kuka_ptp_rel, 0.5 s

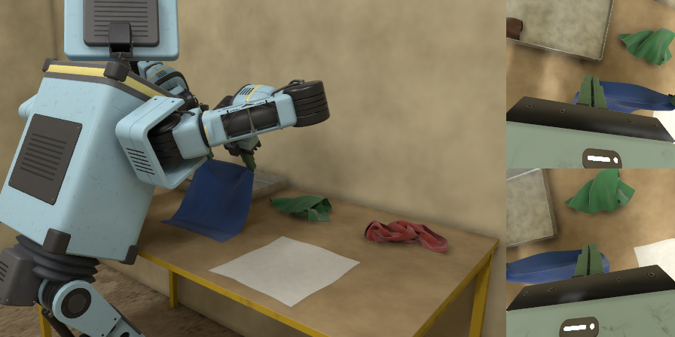R joints 142 53 -109 143 69 -78 -87, 424 -196 995, 52 2 -86, 1 -100 -1, 2. L joints 145 9 -107 122 79 -76 -66, 425 -8 998, 51 -1 -86, 0 -100 1, 2. Torso joints 408. Base. Camera -660 -1135 1366, 73 63 -26, 65 -76 1

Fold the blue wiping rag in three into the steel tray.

R: PTP_REL {A1 7.20, A2 -5.72, A3 8.07, A4 -7.29, A5 12.10, A6 -3.76, A7 -3.50}
R: GRIP(0.0)
L: PTP_REL {A1 6.35, A2 7.88, A3 5.91, A4 -1.11, A5 7.08, A6 -3.69, A7 -10.11}
L: GRIP(0.0)
